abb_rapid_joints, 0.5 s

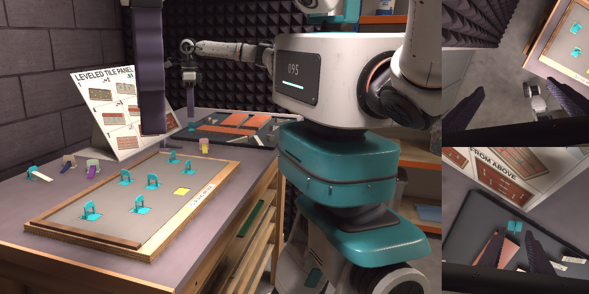R joints 83 104 -78 79 -89 96 -13, 256 -689 974, 0 0 -100, -21 -98 0, 40. L joints 140 41 -117 83 125 -103 37, 458 268 1192, 0 0 -100, 0 -100 0, 128. Torso joints 366. Base. Camera 475 686 1277, -23 -92 -31, -97 24 -1
T_ROB_R: MoveAbsJ [82.9,104.3,-77.5,79.4,-89.3,95.9,-12.7], vmax, fine, tool0;
T_ROB_R: g_MoveTo 40.0;
T_ROB_L: MoveAbsJ [139.8,40.6,-117.1,82.7,124.8,-102.7,37.2], vmax, fine, tool0;
T_ROB_L: g_MoveTo 128.0;
Set_torso [366.4];
Set_base [0.0,0.0,0.0];

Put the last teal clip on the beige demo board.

T_ROB_R: MoveAbsJ [81.9,104.6,-79.7,80.0,-88.5,92.9,-12.4], vmax, fine, tool0;
T_ROB_R: g_MoveTo 28.5;
Set_base [-0.2,0.0,0.0];
